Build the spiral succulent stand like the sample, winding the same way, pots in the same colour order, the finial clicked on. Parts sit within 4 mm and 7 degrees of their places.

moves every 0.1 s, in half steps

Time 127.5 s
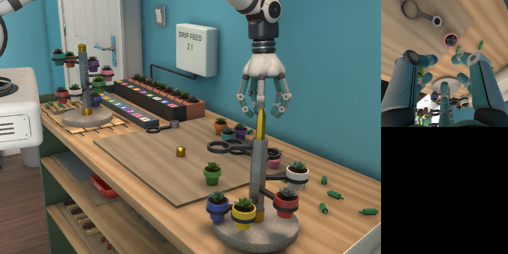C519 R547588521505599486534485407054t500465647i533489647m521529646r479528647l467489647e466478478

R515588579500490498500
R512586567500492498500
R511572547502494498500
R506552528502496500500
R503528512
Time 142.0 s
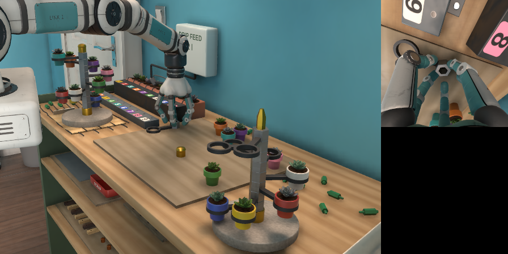C519 R486619603500600500600500500054t500465647i519495652m520529646r479528647l480495652e443524517

Ri484502493
Rl517503493
R498498494
R498480494
R500456492
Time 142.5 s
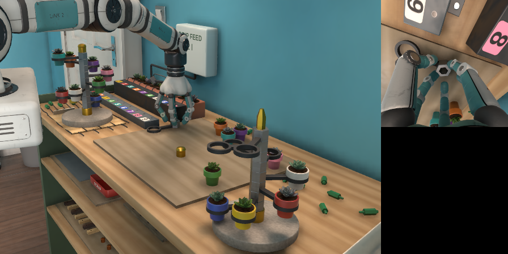C519 R486618603500600499600500500054t500465647i520496652m520529646r479528647l480496652e443522517

R505430480502494500500
R510416461500488500500
R516420437500484500500
R521430419500480500500
R527434404500474500500
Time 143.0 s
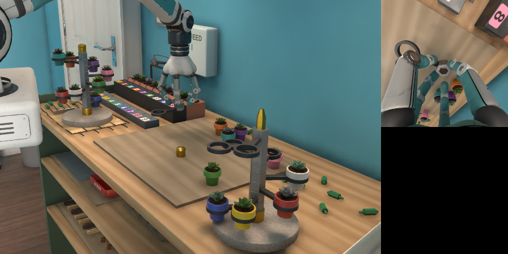C519 R491597588500600501599500514054t500465647i520496652m520529646r479528647l480496652e444493509

R530438392498470500500
R534442386498468500500
R533446384498464500500
R533448382498462502500
R533448382498460502500
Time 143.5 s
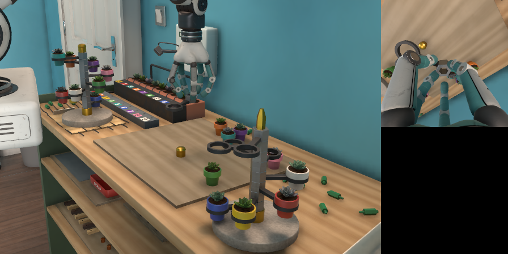C519 R499583560500600500590500543054t500465647i520496652m520529646r479528647l480496652e445469491

R535448382500458500500
R535448382500458500500
R535448382498458500500
R535448382498458500500
R535450382498456500500
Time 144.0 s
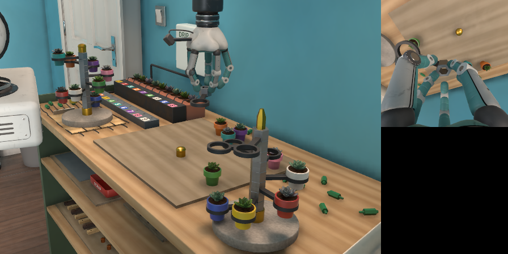C519 R510568525500600501564499577054t500465647i520496652m520529646r479528647l480496652e443454471

R535450382498456500500
R535450384498458500500
R535450382498460500500
R535452380498460498500
R535456380498462498500
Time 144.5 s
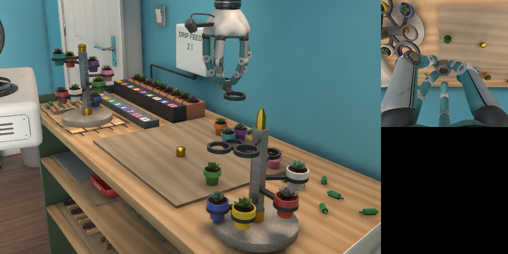C519 R520556493500600500529500596054t500465647i520496652m520529646r479528647l480496652e438446455

R535460380500464500500
R537462378500466500500
R537466376498468500500
R535472378498472500500
R532484392498478500500
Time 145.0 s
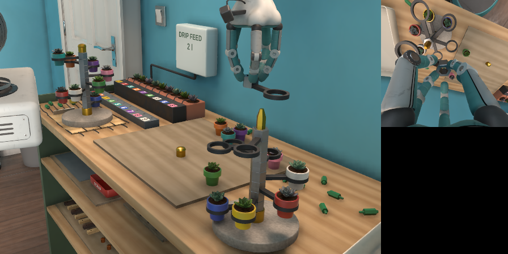C519 R530547460500600501500499600054t500465647i520496652m520529646r479528647l480496652e437444444

R525496412498484500500
R515510443498490498500
R507520474498494498500
R502520492
R500508498500500500500
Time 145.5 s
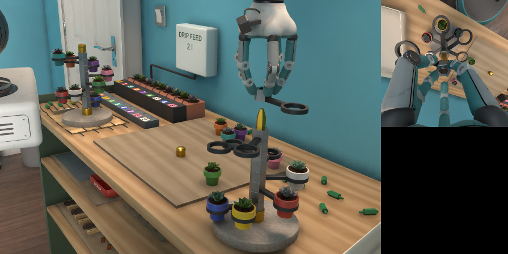C519 R533551450500600500493500600054t500465647i520496652m520529646r479528647l480496652e441446441

hold
hold
hold
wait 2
R498500500
hold
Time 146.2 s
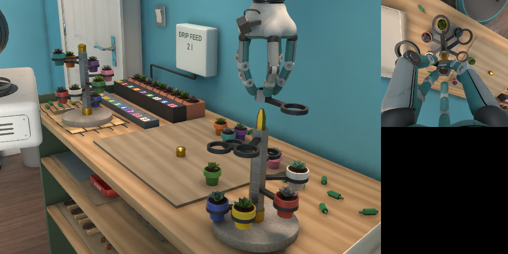C519 R533551450500600500493500600054t500465647i520496652m520529646r479528647l480496652e441446441

R498500500
R498498500
hold
R498500498
R498510498500502498500
R496520496498502496500
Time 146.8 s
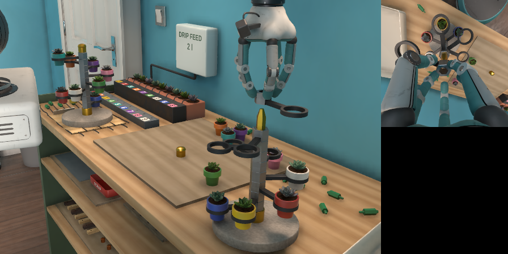C519 R534552450500600500493500600054t500465647i520496652m520529646r479528647l480496652e441446441

R496526498
R498528498
R498530498
R498530498
R498530498
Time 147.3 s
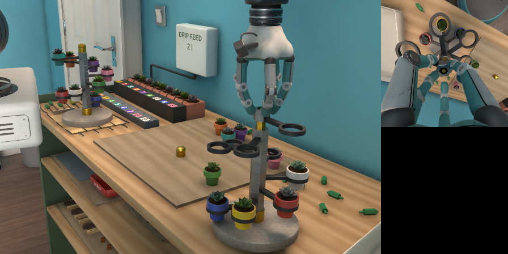C519 R533561450501600499494501600054t500465647i520496652m520529646r479528647l480496652e444447442

R498526498
R498514498
hold
hold
hold
Ri485501493l516502493
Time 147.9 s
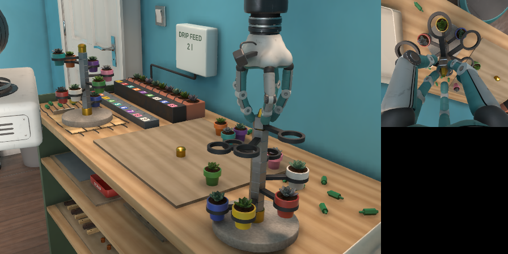C519 R533564450501600499494501600054t500465647i520496652m520529646r479528647l480496652e446448442

R498500498i492501497l508501497
Ri500500501l500499500
Rt500499500i501500500m500501500r500501500
Rm501501500r499501500l499499500
Rt500498500i500499499m501502500r499502500
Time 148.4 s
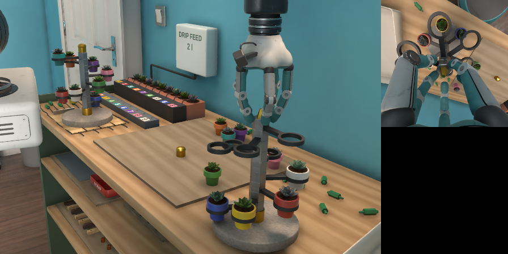C519 R533565450502600499494501600055t500464647i522496652m520529646r479529647l478496652e446448442

Rt500498500i501499499m502502500r498502500l499500499
Rt500498500i504497498l496498498
R498484498t500505500i505496495m498497500r503496500l495496495
R498462498m497495500r503496500
R494450506t500506500m498496500r503496500l497497497
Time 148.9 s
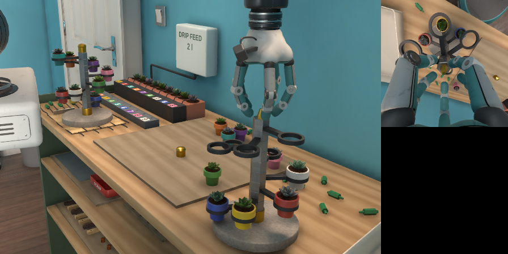C519 R533561450502600499494501600052t500467647i525493647m520528646r480528647l475493648e444447442

R489454517500502500500t500505500m498496500r503496500
R480474539500504500500t500504500m497496500r503496500
R470498564500506500500
R461524586502510502500t500503499i496501499m498497499r502497499l504501499
R454546599502512502500t500501500i500499500m499499500r501499500l499500500
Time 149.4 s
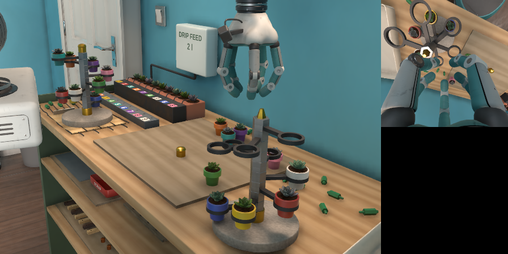C519 R527557464501600499499501600040t500472647i526492647m517523646r483523646l474492646e439445445

R452560603502514500500l499500500
R450564603502516500500t500499500
R450566601502514502500i501500500
R452566601502512502500
R454566601502512502500
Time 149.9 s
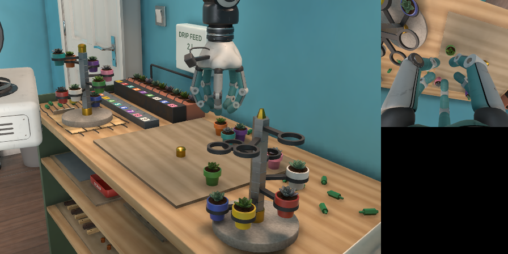C519 R515573490500600499511501599040t500472646i527491647m517523646r484522647l473492646e442449457

R452566599502508500500
R452568599502504500500
R452566599502502500500
R454566601
R454568599
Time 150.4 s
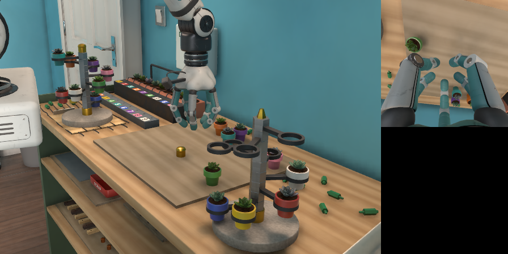C519 R501594521500600499516501599040t500472646i527491647m517523646r484522647l473492646e447458475

R457564591
R462556580
R473544558
R484532533
R493518512
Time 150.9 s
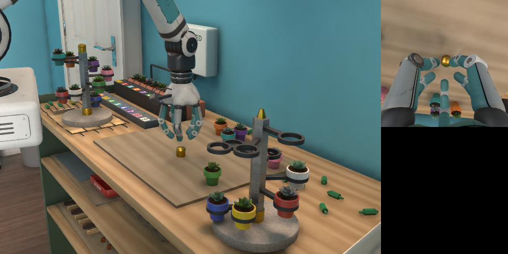C519 R492609541500600499516501599040t500472646i527491647m517523646r484522647l473492646e448470489

R496506502
hold
hold
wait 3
R500498496
hold
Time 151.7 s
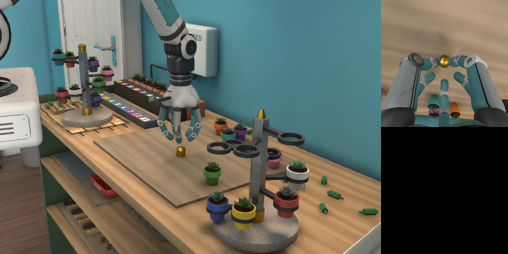C519 R492610541500600500516500599040t500472646i527491647m517523646r484522647l473492646e448470490

R500496496
hold
hold
R498516496
R498532498
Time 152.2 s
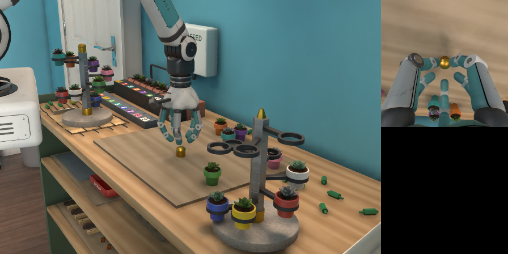C519 R492611541500600500516500599040t500472646i527491647m517523646r484522647l473492646e448471490

R498540498
R500538498
R500530496
R500520498
hold
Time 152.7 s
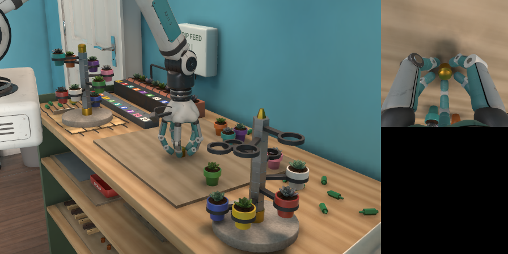C519 R492621541500600500516500599040t500472646i527491647m517523646r484522647l473492646e451477494

R498500498
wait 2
Rt500501500i498501500m499499500r501499500l501500500
Rt500505500i495502500m497496500r503496500l505501500
Rt500508500i492503500m495494500r505493500l508502500
Rt500510500i490503500m494492500r506491500l510503500
